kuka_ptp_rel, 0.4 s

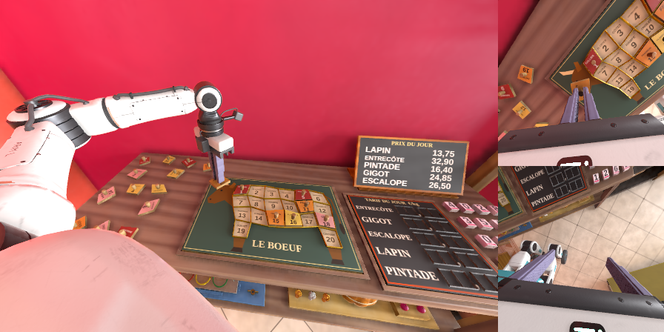R joints -5 115 31 109 -57 103 -149, 335 -382 269, 0 0 -100, 0 -100 0, 128. L joints 100 72 -94 106 94 -94 23, 420 381 91, -1 0 -100, -18 -98 0, 11. Torso joints 266. Base. Head 36 38. Camera 140 51 467, 64 46 -62, 59 -81 0

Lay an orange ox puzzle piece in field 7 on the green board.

R: PTP_REL {A1 0.03, A2 -0.02, A3 0.00, A4 0.07, A5 -0.01, A6 -0.01, A7 0.05}
L: PTP_REL {A1 -3.03, A2 -8.03, A3 0.09, A4 2.03, A5 -1.12, A6 3.25, A7 -18.61}
L: GRIP(0.4)
